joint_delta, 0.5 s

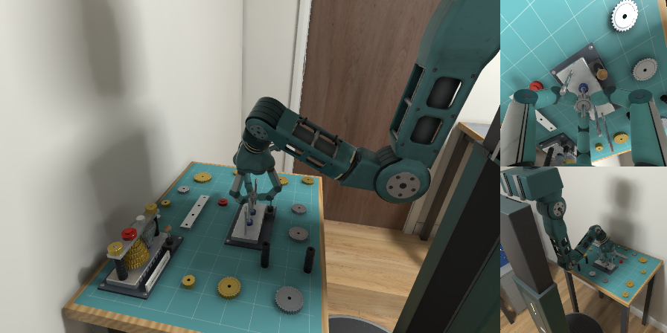R joints 2 -2 117 -34 -92 -128, 386 -72 64, 0 0 -100, -46 89 0, 22, tips 0 -20 135, 17 10 135, -17 10 135. Torso joints 723. Base. Camera 287 497 461, 16 -87 -47, -98 -20 3

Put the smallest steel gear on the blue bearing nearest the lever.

R500484432499570548485t500506497i490494494m511494493 B500500500
